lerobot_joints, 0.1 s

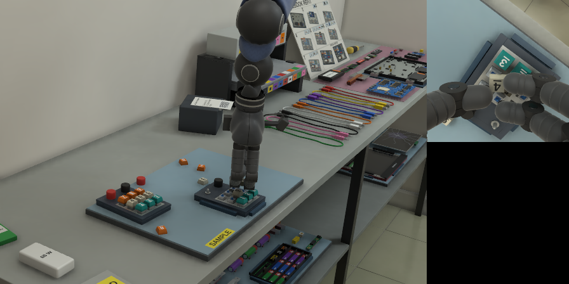R joints 104 5 -114 114 -70 2 76, 587 91 67, 6 -10 -99, -51 85 -11, 6, tips 0 -17 159, 15 14 161, -15 8 159. Torso joints 684. Base. Camera 38 1236 654, 44 -82 -37, -86 -50 7
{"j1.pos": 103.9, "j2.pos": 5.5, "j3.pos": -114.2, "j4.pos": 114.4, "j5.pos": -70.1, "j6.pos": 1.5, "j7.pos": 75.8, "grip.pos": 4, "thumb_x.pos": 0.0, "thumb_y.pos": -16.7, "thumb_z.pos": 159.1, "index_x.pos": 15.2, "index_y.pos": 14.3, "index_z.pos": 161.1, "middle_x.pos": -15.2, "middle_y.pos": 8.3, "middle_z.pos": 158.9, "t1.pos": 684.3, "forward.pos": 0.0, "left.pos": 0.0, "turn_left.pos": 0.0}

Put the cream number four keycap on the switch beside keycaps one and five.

{"j1.pos": 104.2, "j2.pos": 2.8, "j3.pos": -114.6, "j4.pos": 110.8, "j5.pos": -69.5, "j6.pos": 5.2, "j7.pos": 94.2, "grip.pos": 0, "thumb_x.pos": 0.0, "thumb_y.pos": -13.0, "thumb_z.pos": 157.2, "index_x.pos": 15.2, "index_y.pos": 9.6, "index_z.pos": 158.7, "middle_x.pos": -15.2, "middle_y.pos": 8.1, "middle_z.pos": 158.8, "t1.pos": 684.7, "forward.pos": 0.0, "left.pos": 0.1, "turn_left.pos": 0.0}
